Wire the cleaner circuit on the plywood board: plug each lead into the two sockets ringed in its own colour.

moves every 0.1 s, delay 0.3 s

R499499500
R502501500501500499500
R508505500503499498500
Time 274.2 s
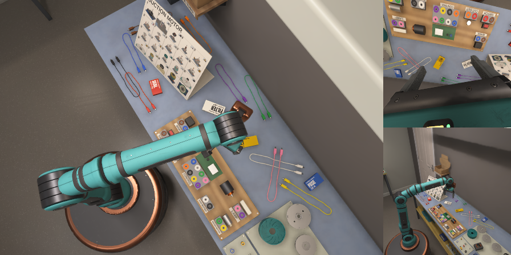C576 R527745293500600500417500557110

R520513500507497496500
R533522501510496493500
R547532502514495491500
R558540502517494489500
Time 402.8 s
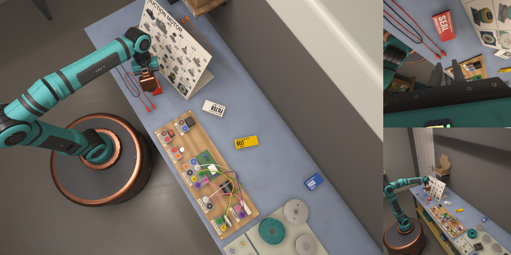C576 R450790373511591459596500527025

R477524557490481495500
R482526545492485496500
R488525529495490497500
R493520515
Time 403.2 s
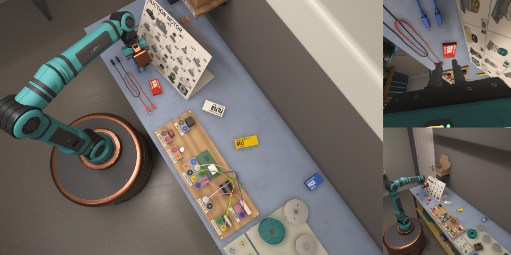C576 R441797396529582451586500551025

R497512505
R499505501
hold
hold
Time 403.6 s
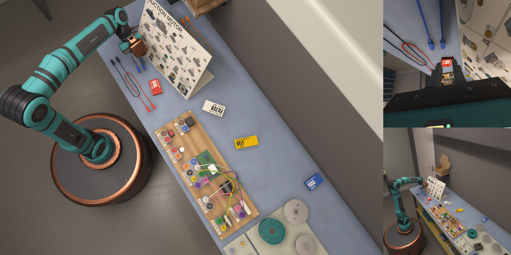C576 R437805406538577449580500561025

hold
hold
hold
R500499499
R501500499
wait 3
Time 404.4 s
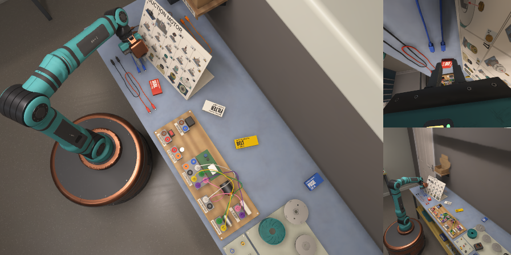C576 R437806406538578450580500560025

R499500499
R499508499500499500500
R500517499
R500526499
R500529499500499500500
R500526499
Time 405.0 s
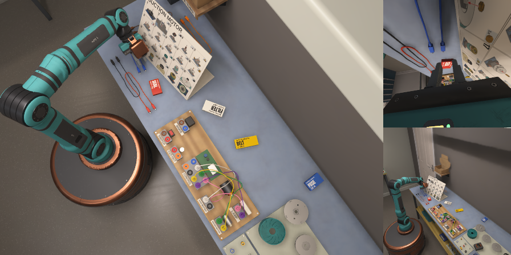C576 R437807406538578450580500561025

R500520499
R500513499
R500507499
hold
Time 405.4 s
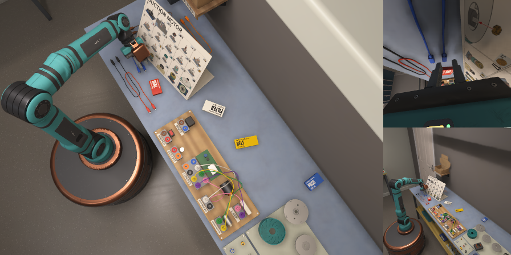C576 R437816406539577450579500562025

hold
R499500499501500500475
hold
R499500499
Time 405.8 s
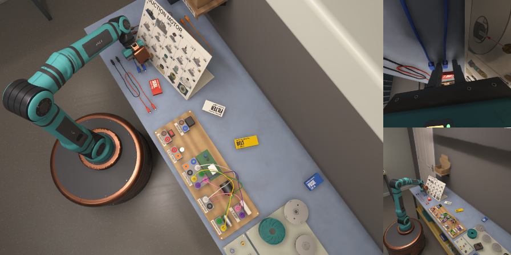C576 R437819406539577450579500562025

hold
hold
hold
R499493499
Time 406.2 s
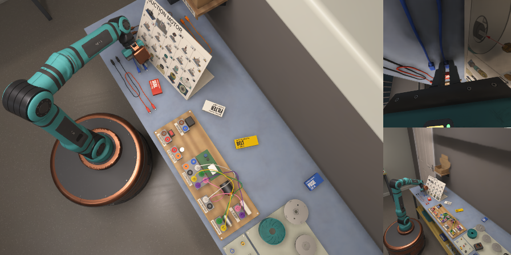C576 R437819406539578451579500562011

R499484499501500501500
R497468500503502502500
R495454500505503503500
R493440501507505505500
R491430501509507507500
R490423501511508508500
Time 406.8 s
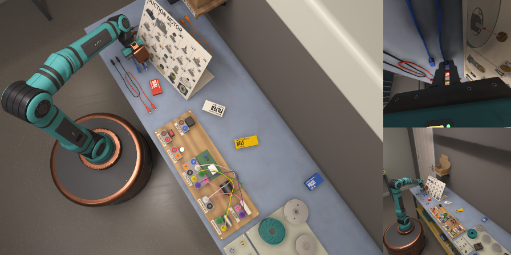C576 R437815406538579451579500561011

R489421501513509509500
R489420500514509509500
R489421499515510508500
R489421497515510508500
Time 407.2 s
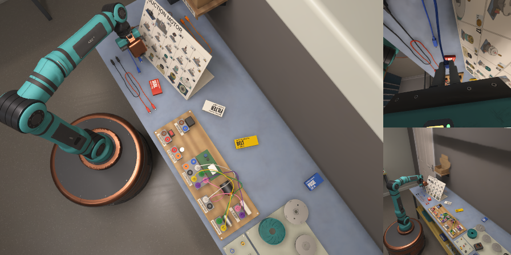C576 R434794407529585457583500556011

R489422496516511508500
R490424494515510507500
R491430494515510506500
R493445494512508505500
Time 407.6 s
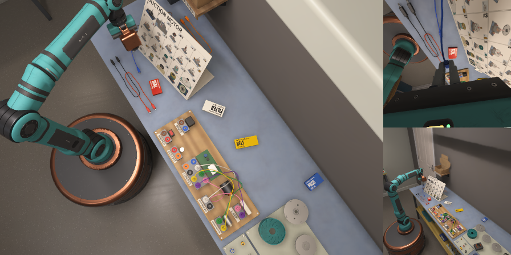C576 R431767407516594470589500546011

R495461495509506504500
R497479497
R499490498
R499497499
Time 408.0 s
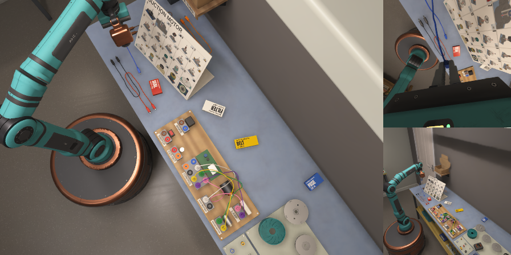C576 R428743405506599485594500535011

hold
hold
hold
hold
